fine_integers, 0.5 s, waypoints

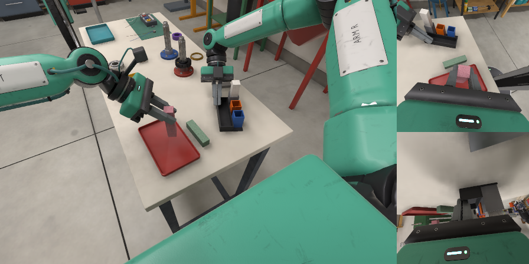R 530 -343 27, -63 32 -70, -45 -89 0, 2. L 458 -142 126, -33 -65 -68, -89 45 0, 25. Camera 122 -38 485, 55 -31 -78, -49 -87 0
53021,-34334,2750,-26686,6311,11140,225,45809,-14232,12641,12557,-20313,5460,2458

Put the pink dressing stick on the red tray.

53015,-34374,2758,-26695,6339,11118,0,46078,-12310,10146,12554,-20328,5406,0
